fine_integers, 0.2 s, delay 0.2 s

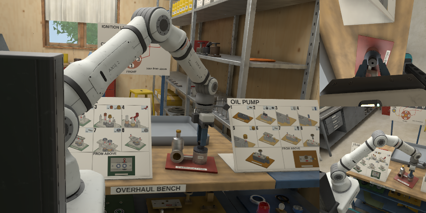R 449 -501 101, 0 0 -100, -100 -4 0, 33. Base. Camera -598 -145 476, 96 -16 -22, -16 -99 5
44904,-50053,10052,22626,-21790,-89,3264,0,0,0

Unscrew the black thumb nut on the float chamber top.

44966,-50023,10062,10568,-29524,-62,3264,-2,0,0
